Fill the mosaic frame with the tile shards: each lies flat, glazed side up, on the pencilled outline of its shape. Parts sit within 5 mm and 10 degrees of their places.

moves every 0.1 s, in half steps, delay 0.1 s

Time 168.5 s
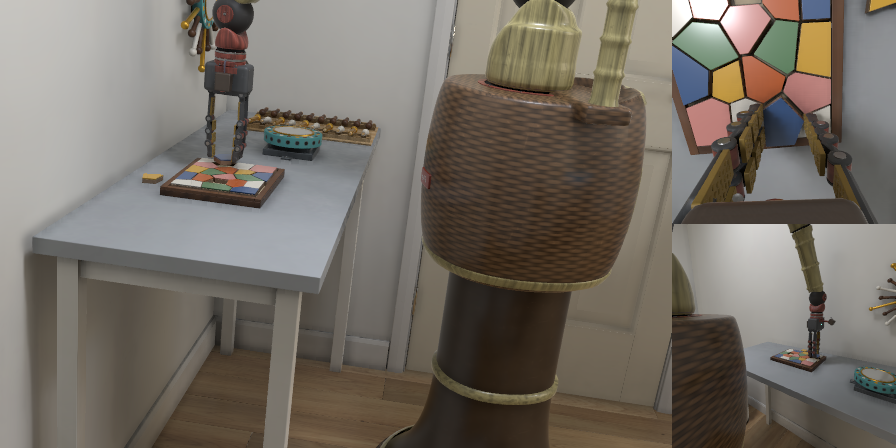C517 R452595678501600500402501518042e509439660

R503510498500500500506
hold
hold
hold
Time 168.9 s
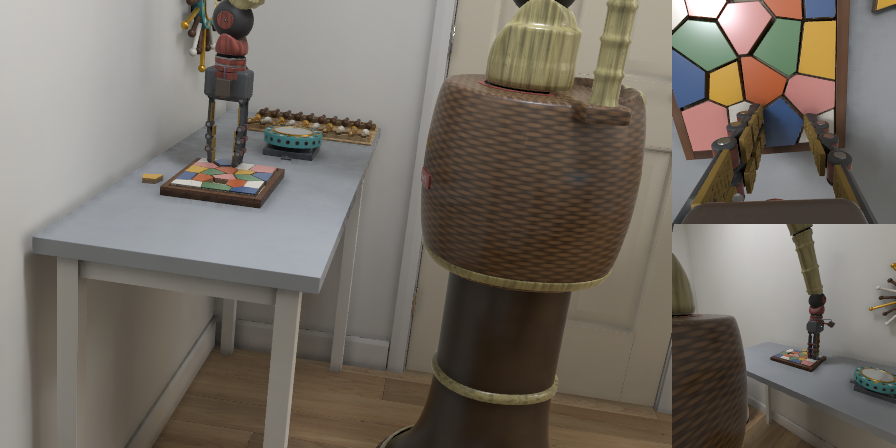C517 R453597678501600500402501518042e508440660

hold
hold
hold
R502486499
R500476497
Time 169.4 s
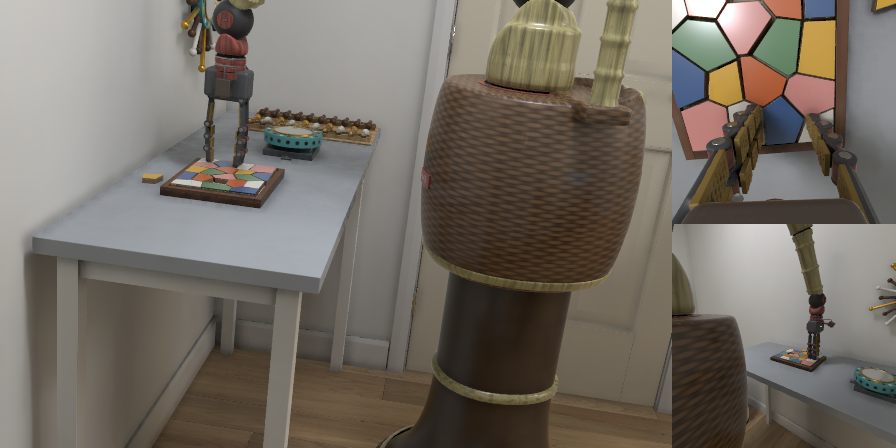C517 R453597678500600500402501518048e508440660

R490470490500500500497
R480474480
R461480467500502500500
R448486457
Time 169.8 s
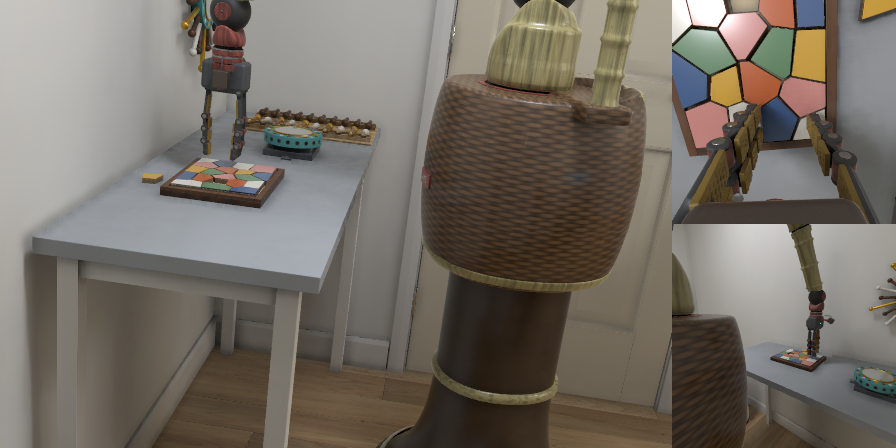C517 R450593676500600500402500518048e509438659

R435490449500504500500
R430492446500504500500
R430496443500504500500
R431498445501504502500
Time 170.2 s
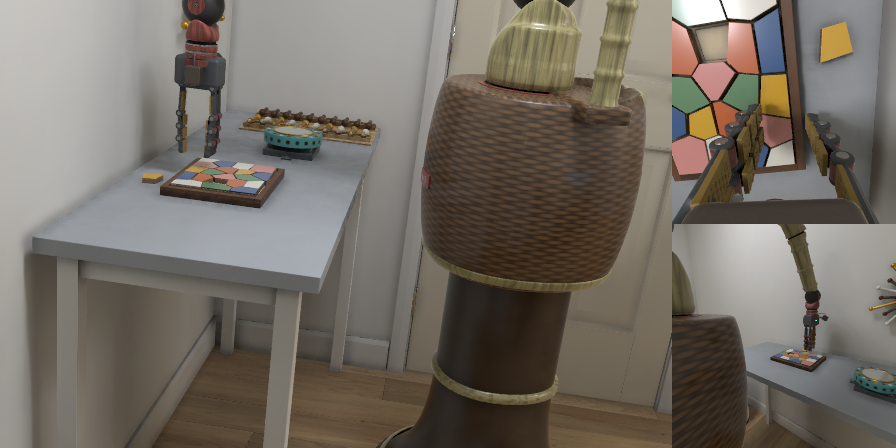C517 R437591666501600500402501520045e504442652

R437502448500504503500
R443506453
R458516466498502501500
R473522478
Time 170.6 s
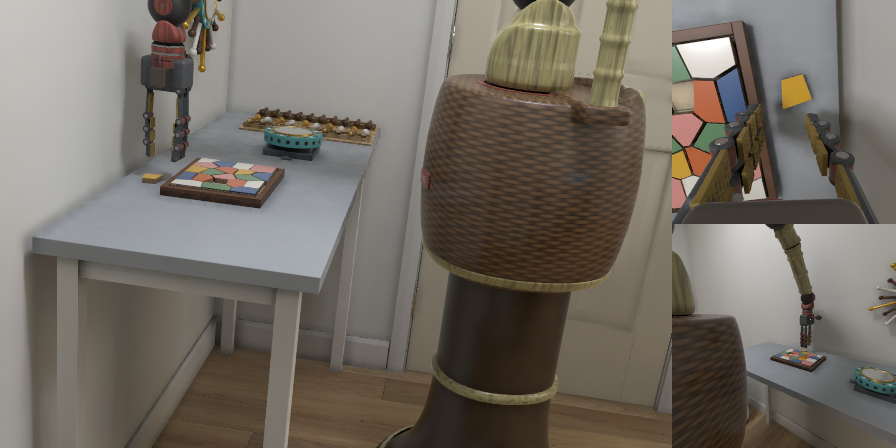C517 R423592655501600500403501523045e497449646

R490516490
hold
hold
hold
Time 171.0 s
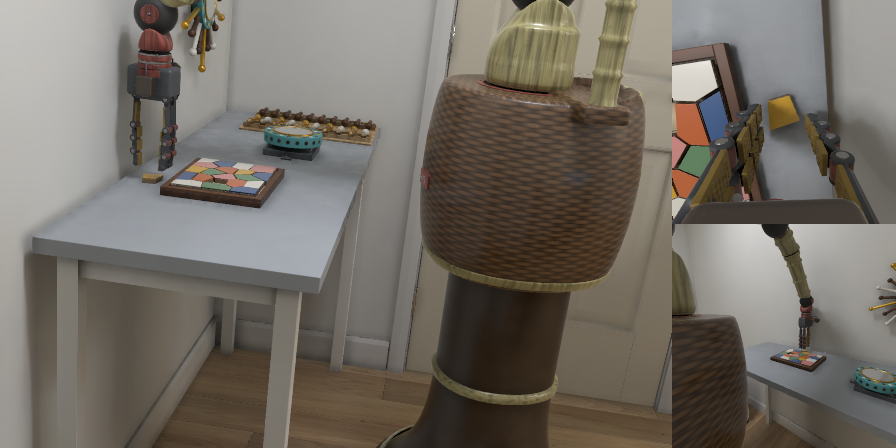C517 R420596652501600500403501523045e495453644

R502500503
R502504506
R503506510501502502500
R504504512
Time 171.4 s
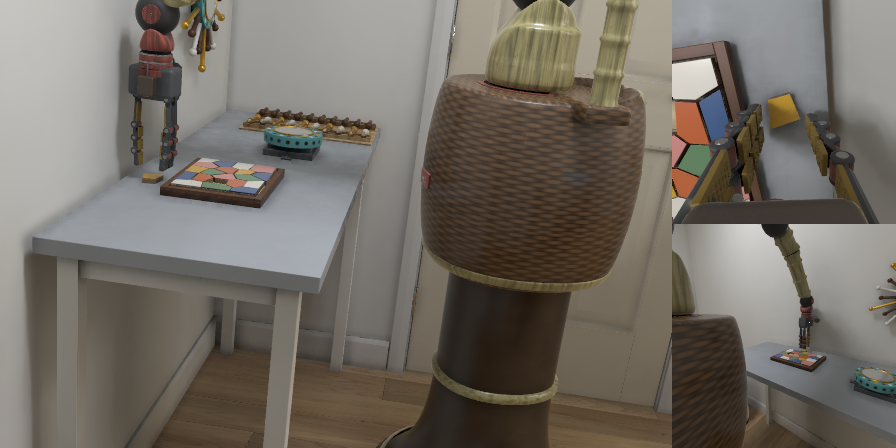C517 R420596653501600500403501523045e495454645

R506504511
R505504509
R504512505
R503516500
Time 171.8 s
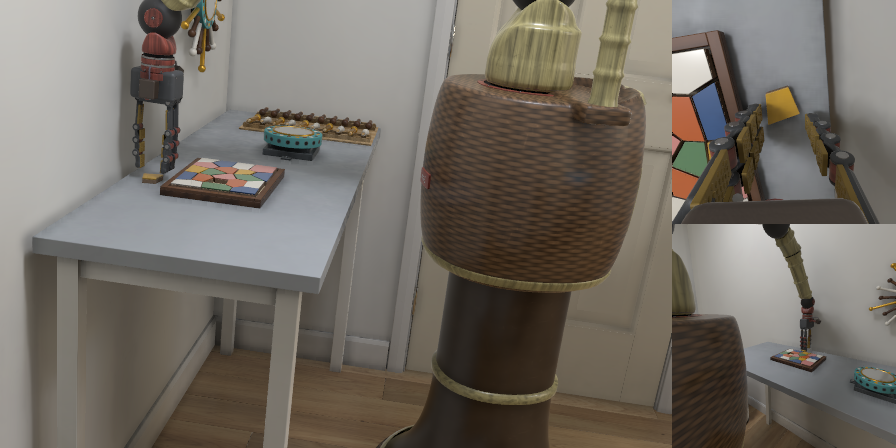C517 R420598655500600500403500524045e495455646

R503516498
R502508499500500500500
R502502499
hold
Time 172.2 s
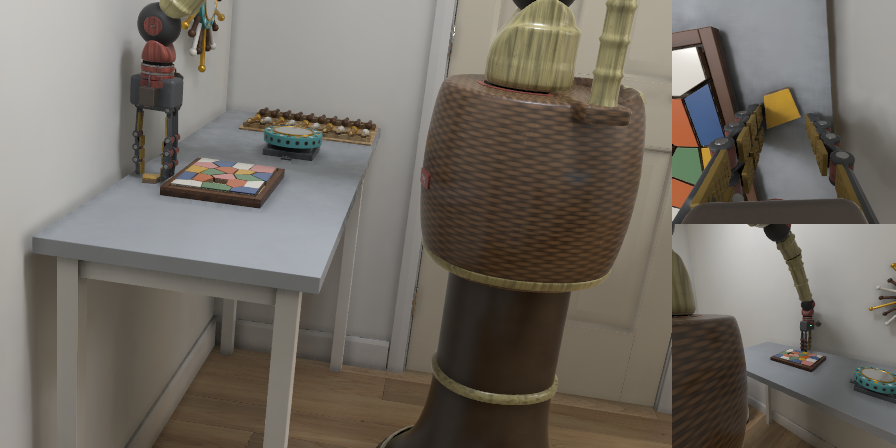C517 R420602655500600500403500524045e494457646

R503496500500500500489
hold
hold
hold
hold
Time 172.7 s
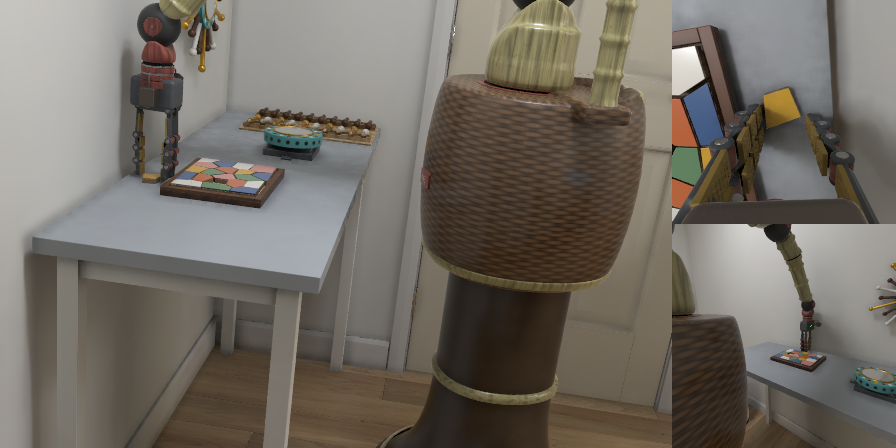C517 R420602656501600500403501524045e494457646

hold
R503494498
R503488498
R502478499500500500497
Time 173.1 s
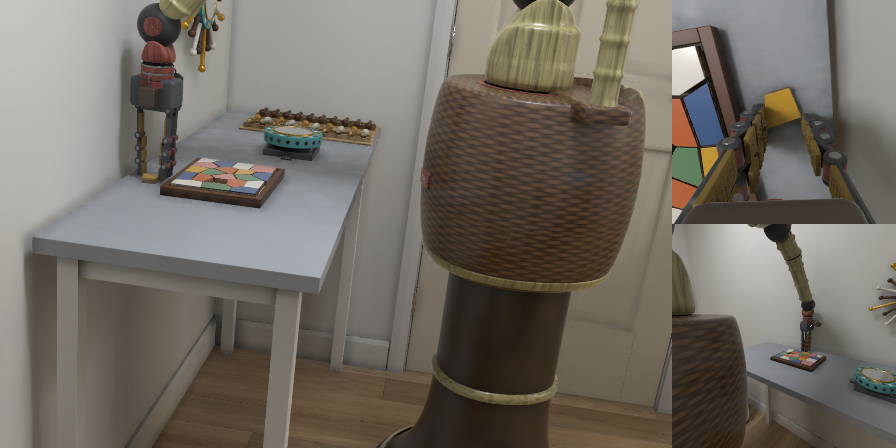C517 R420602656501600500403501524037e494457646

R502468499
R503462500
R503464500
R503468498
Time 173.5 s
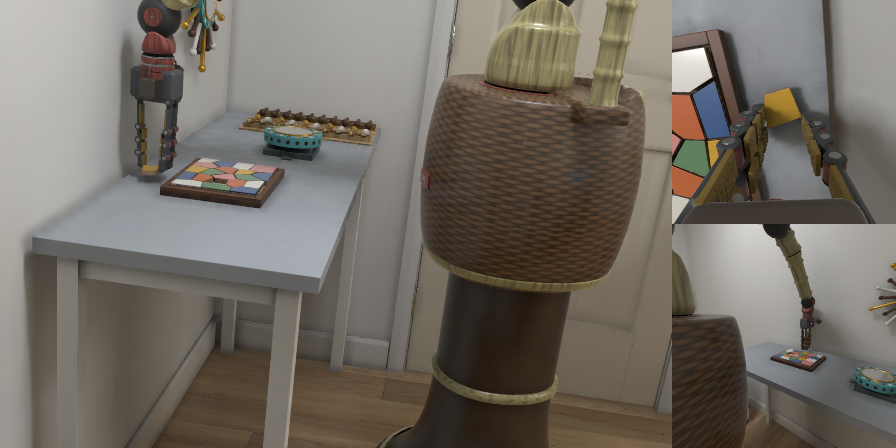C517 R420597655501600500403501524036e495454646

R509470485
R518472471
R529474449
R540480428
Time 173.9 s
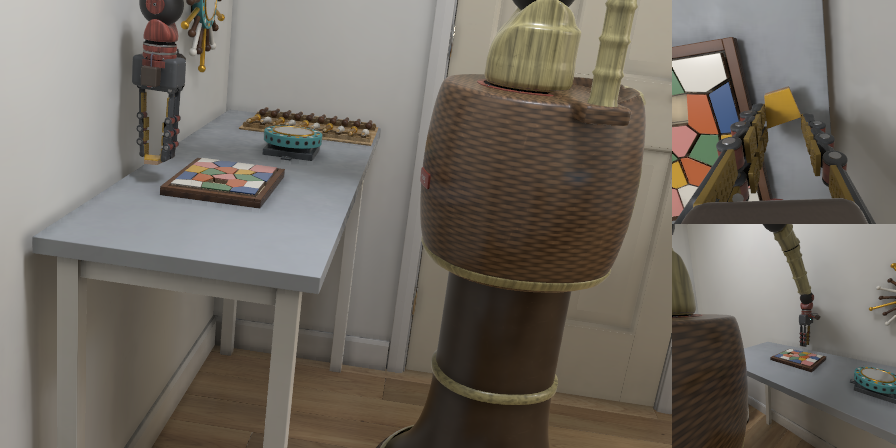C517 R422591653501600500403501524036e497448644

R549488413
R551492409
R553496408
R551498409
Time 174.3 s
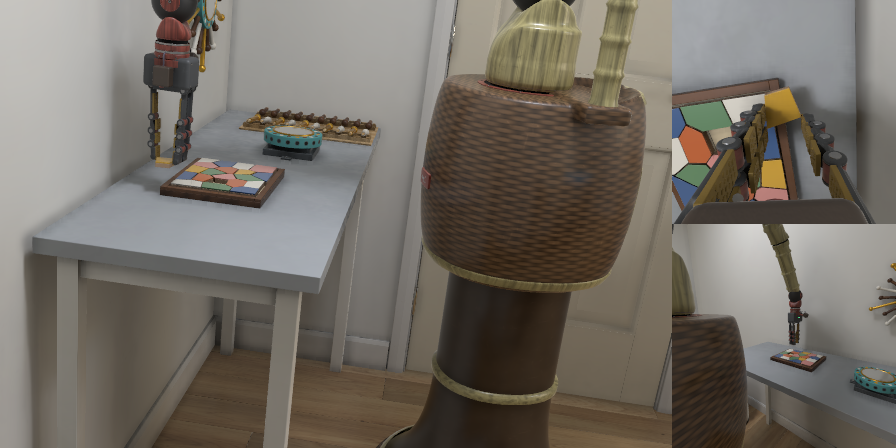C517 R431589636500600501403500524036e502441635

R549504416
R543508425
R531514445
R521520466
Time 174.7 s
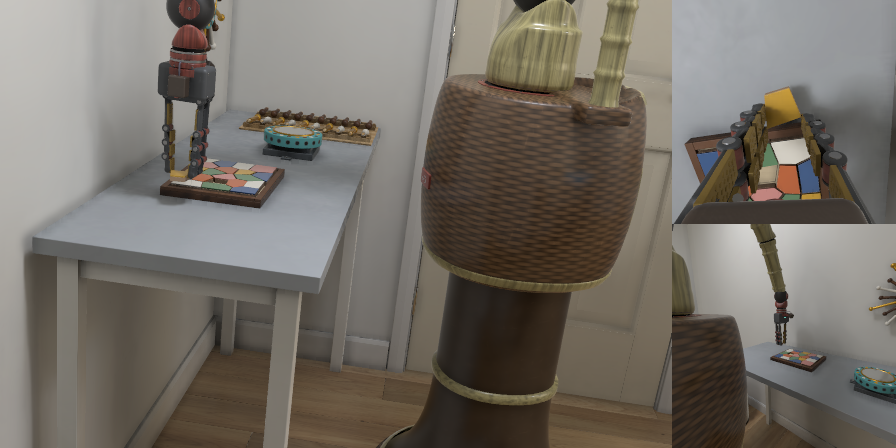C517 R441590619500600501403500524036e505437625

R512514486
hold
hold
hold
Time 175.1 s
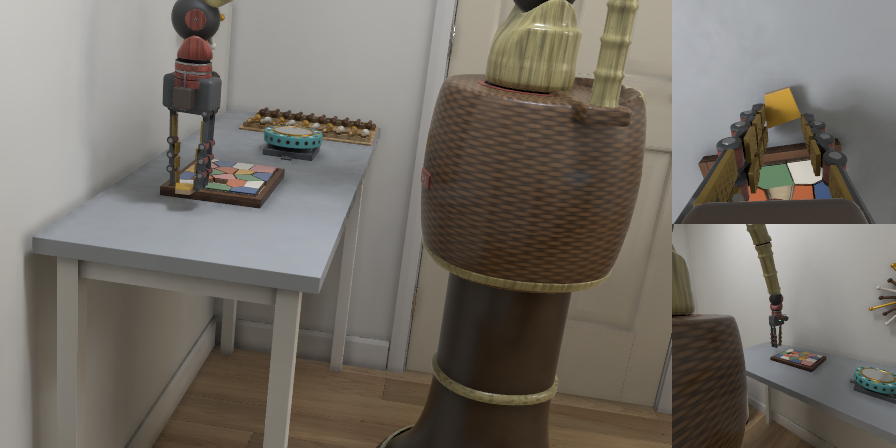C517 R443593614501600501403500524036e505439622

hold
hold
R501498504
Re486500498
hold
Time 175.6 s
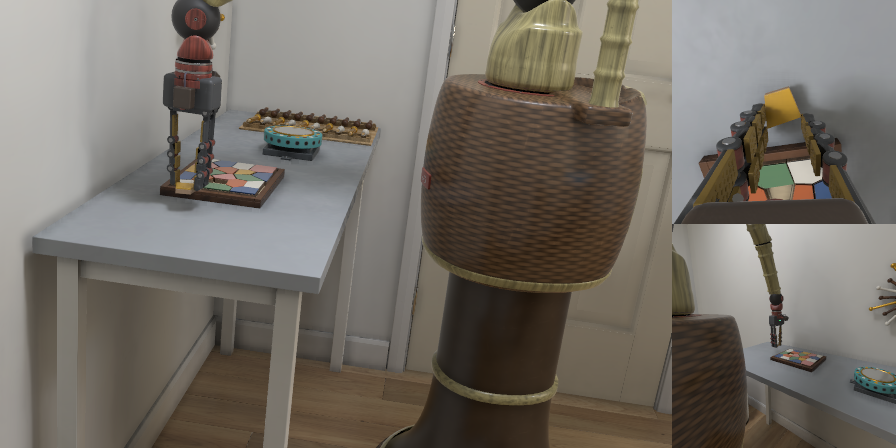C517 R443593614501600500403501524036e505439622

hold
hold
R502506503498500501500
R502520503496500501500
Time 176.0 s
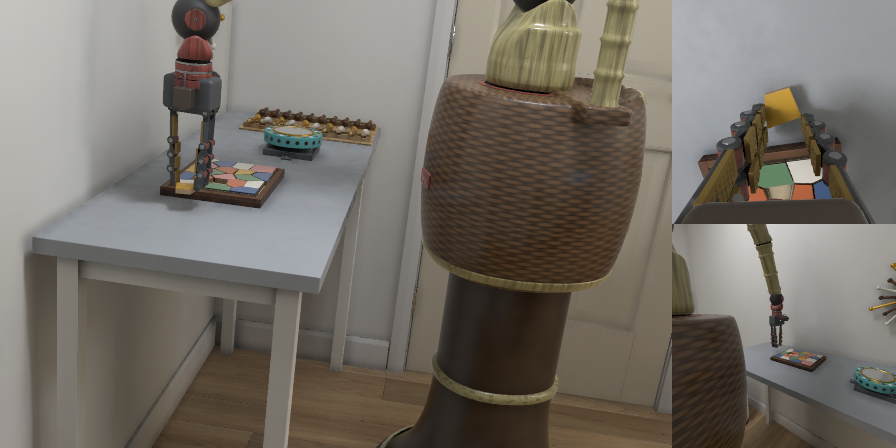C517 R443593614501600500403501524036e504438622

R502528503
R502528503
R503522500
R503516500
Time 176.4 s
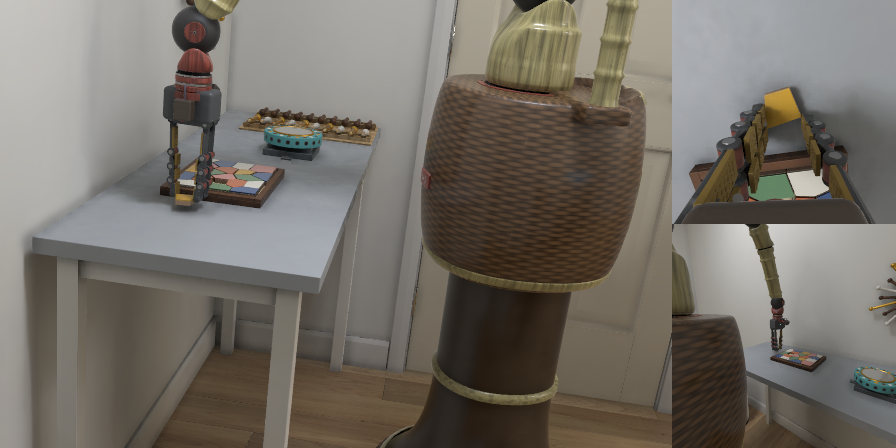C517 R444599615501600499403501524036e502442623

R501508502
R501502502498500501515
R501498502
hold
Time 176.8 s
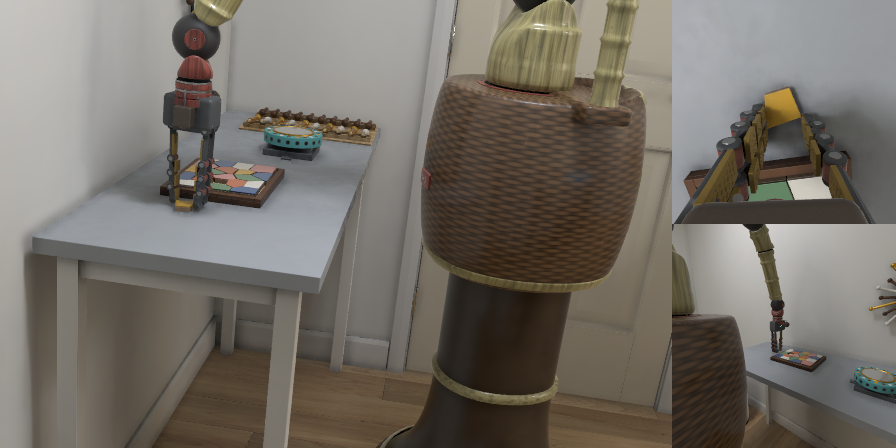C517 R444601614500600498403501524036e501444623

hold
hold
hold
hold
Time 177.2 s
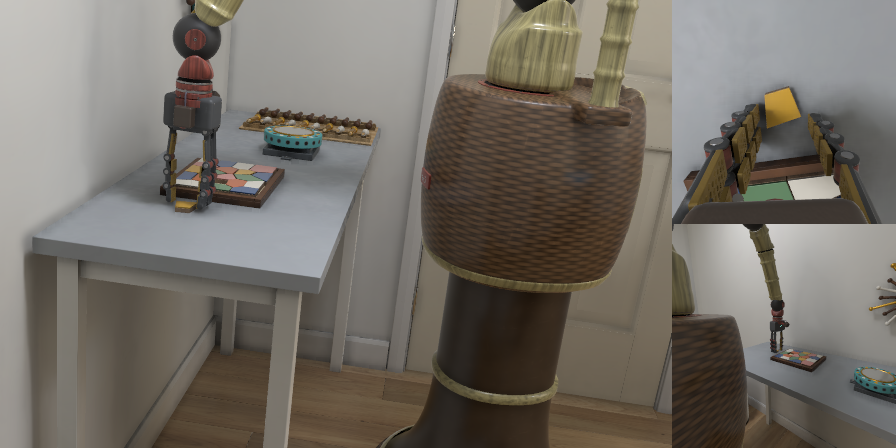C517 R444602615500600498403501524052e501444623

R501490502
R501484502
R501476502
R503472500500500500497
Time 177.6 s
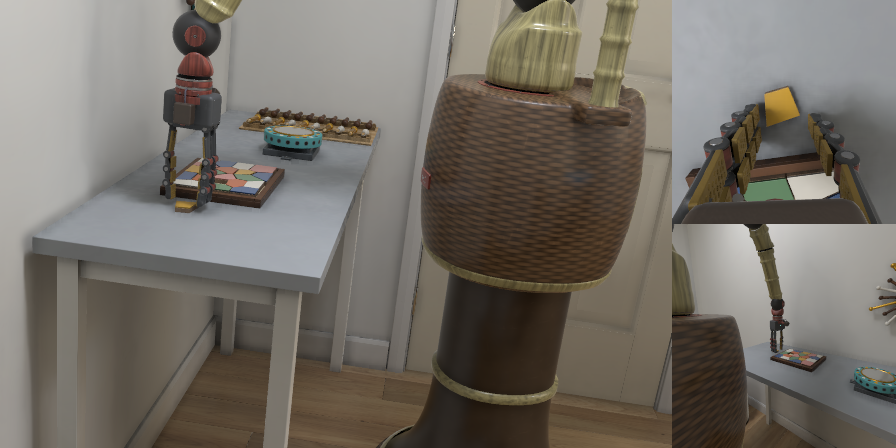C517 R444600614500600498403501524052e502443623

R499472493503500500500
R497478487504500499500
R499488488
hold
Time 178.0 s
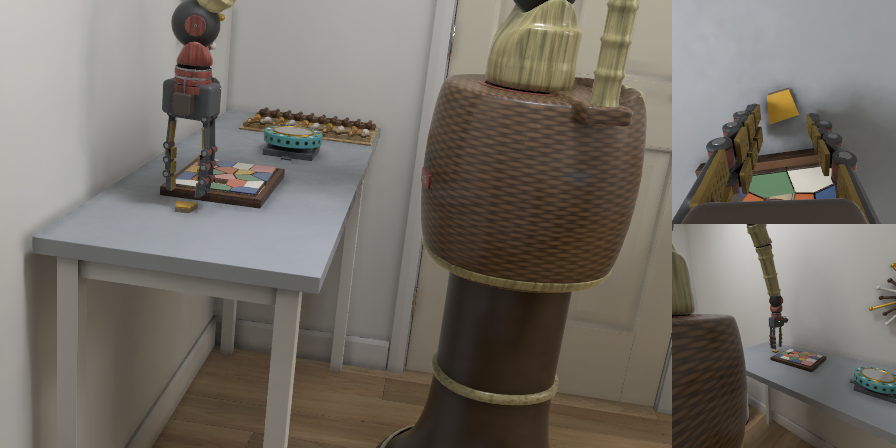C517 R443595613500600500403500524049e504440621

hold
hold
hold
R501496502
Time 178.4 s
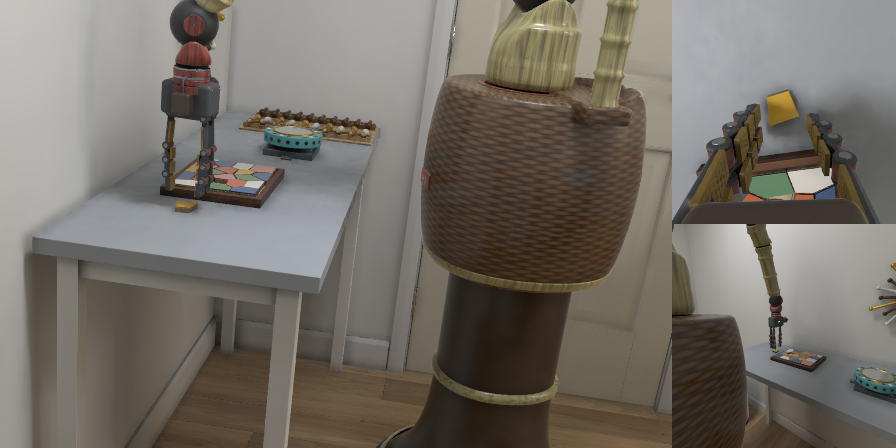C517 R443595612501600500403501524049e503440621

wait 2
R501508502500502500500
R501516502
R503522500
R501520502
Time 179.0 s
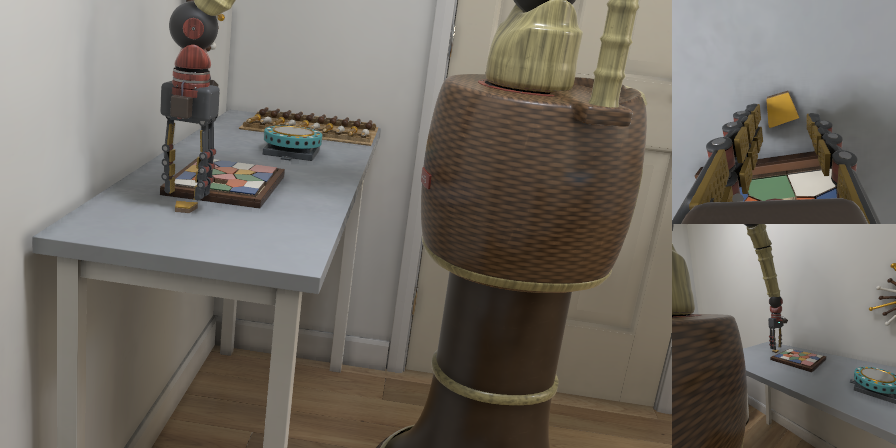C517 R443597612501600500403501525049e503442621

R504516502
R502508503500500500486
hold
R501498502
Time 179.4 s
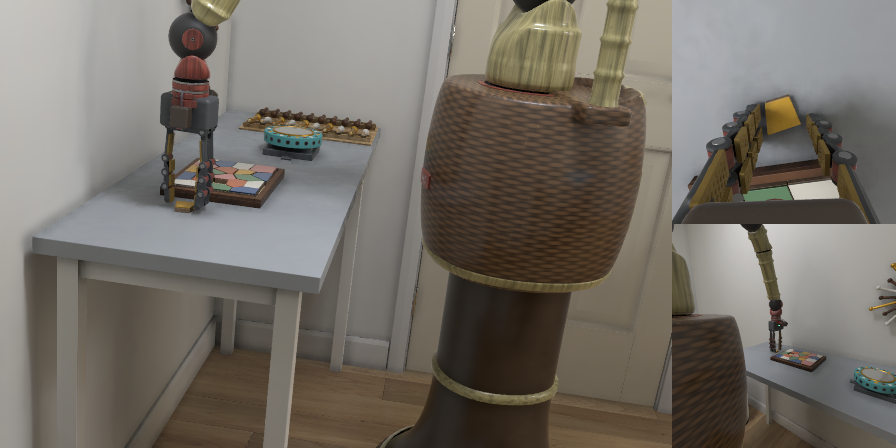C517 R443601612501600500403501525049e501445620

hold
hold
hold
hold
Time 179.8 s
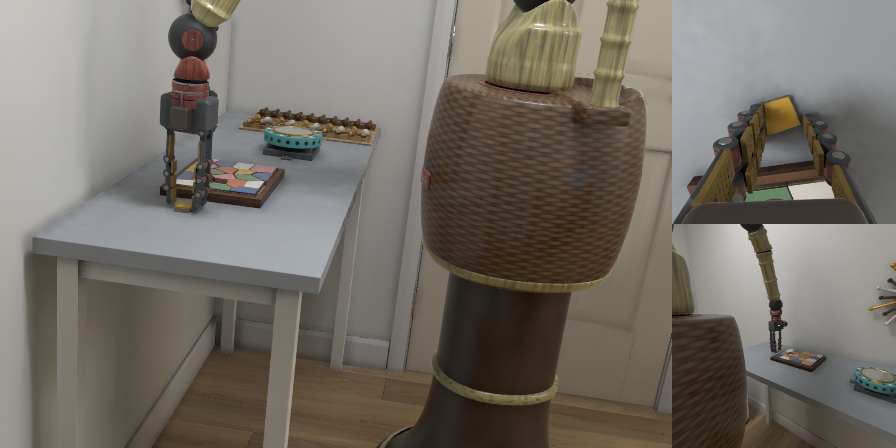C517 R443601612501600500403501525037e501445620

hold
R502494503500500500497
R502478503
R502462503500502500500
R502460503500510503500
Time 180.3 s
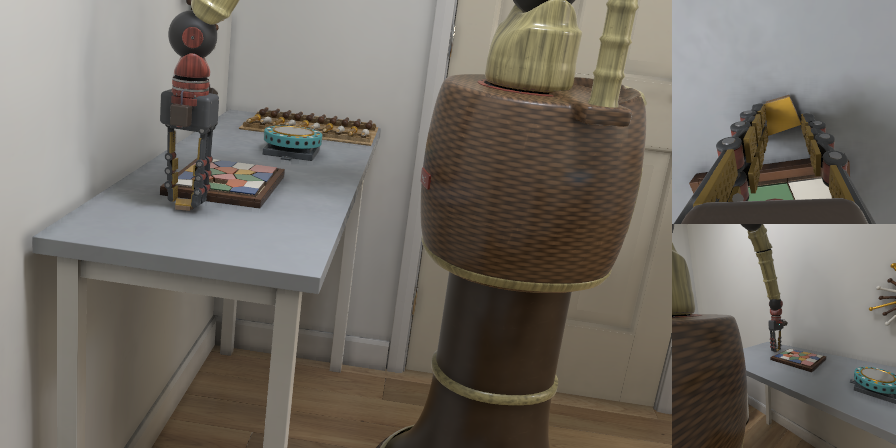C517 R443599612501600500403501525037e502444620

R506474508500522500500
R505484513500538500500
R506488518500550500500
R509488521500560500500
